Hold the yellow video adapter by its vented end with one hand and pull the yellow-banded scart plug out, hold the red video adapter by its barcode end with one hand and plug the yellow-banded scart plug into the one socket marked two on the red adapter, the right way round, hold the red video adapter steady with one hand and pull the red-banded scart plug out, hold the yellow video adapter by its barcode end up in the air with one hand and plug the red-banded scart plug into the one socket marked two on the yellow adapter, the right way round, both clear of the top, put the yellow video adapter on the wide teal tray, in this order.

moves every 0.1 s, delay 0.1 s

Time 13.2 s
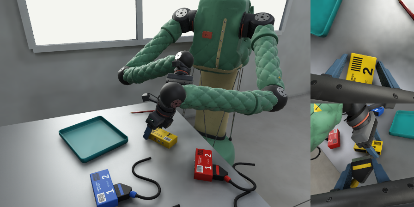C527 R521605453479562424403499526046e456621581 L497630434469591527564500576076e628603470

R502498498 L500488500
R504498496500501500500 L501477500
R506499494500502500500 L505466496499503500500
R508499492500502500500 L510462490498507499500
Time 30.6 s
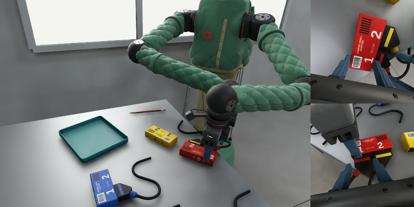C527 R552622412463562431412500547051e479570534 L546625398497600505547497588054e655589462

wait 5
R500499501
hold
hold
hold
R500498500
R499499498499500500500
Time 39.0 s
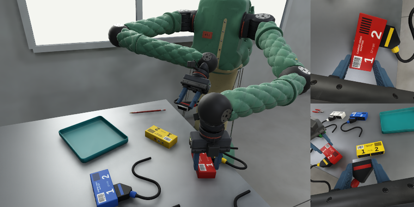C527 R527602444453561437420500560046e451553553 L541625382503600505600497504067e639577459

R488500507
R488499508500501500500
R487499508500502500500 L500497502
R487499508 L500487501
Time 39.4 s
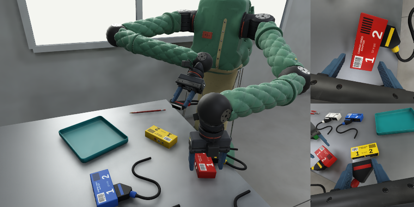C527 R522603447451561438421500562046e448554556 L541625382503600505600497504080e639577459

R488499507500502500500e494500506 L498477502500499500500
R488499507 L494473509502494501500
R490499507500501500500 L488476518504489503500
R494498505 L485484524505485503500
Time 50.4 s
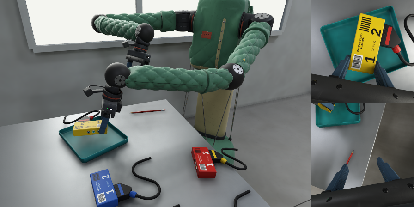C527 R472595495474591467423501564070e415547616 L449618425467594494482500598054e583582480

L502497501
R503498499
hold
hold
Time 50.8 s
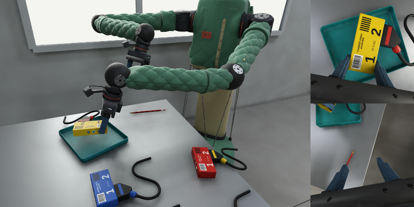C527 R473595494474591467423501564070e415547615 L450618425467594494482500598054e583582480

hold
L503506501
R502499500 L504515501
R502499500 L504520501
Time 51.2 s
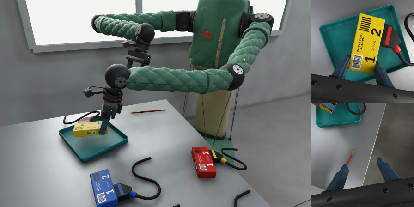C527 R473595494474591467423501564070e415547615 L450621425467594494482500598054e584583480

L503517501
L502511501
L502506501
L502502501
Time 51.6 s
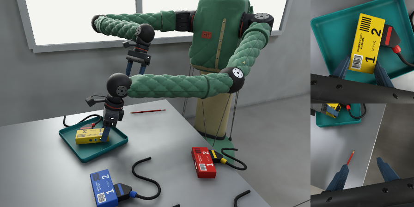C527 R473595494474591467423501564070e415547615 L450628425467594495482499598054e584586481

hold
hold
L501499501500500500516
hold
hold
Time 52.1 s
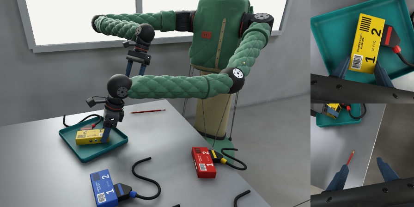C527 R473595494474591467423501564070e415547615 L450628425467594495483499598070e584587481

hold
L502496501
L503490501
L504481501500500500510
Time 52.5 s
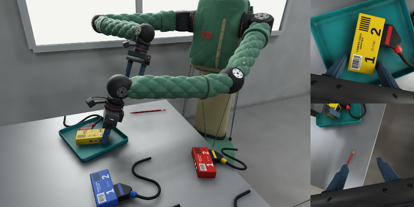C527 R473595494474591467423501564070e415547615 L450628425467594495482499598070e585586480

L506469501
L509461501
L511458502
L512460503e498487497
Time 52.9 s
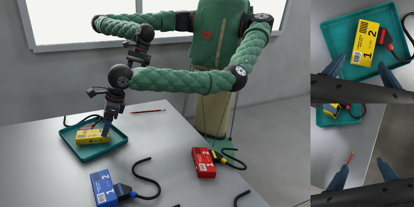C527 R473595494474591467423501564070e415547615 L453615425467594494482500598080e588581477

L511464503500500500500e497490499
L510472502
L507480501
L505486501
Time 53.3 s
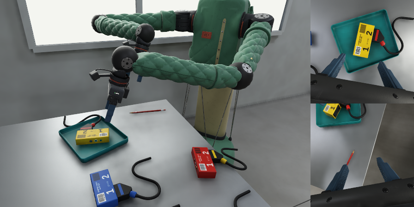C527 R473595494474591467423501564070e415547615 L457601426467594494482500598080e591578474

L503492501
hold
hold
hold
hold
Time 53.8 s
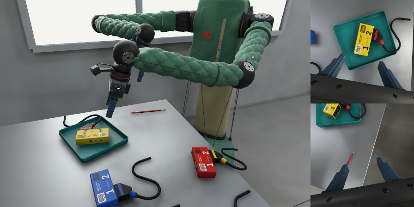C527 R473595494474591467423501564070e415547615 L457599426467594494482500598080e591577474

L503498501
L503498500
hold
hold
hold
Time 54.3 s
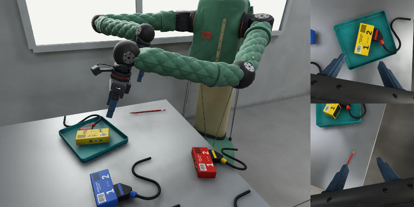C527 R473595494474591467423501564070e415547615 L458599426467594494482500598080e591577474

L502498501
hold
hold
hold
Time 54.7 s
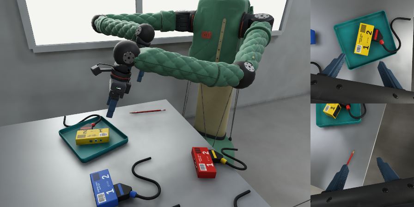C527 R473595494474591467423501564070e415547615 L458599426467594494482500598080e591577474

hold
hold
hold
hold
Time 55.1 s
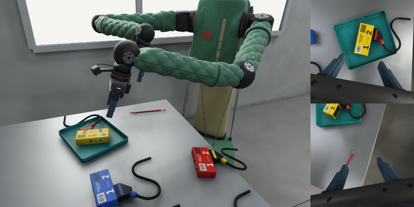C527 R473595494474591467423501564070e415547615 L458599426467594494482500598080e591577474

done
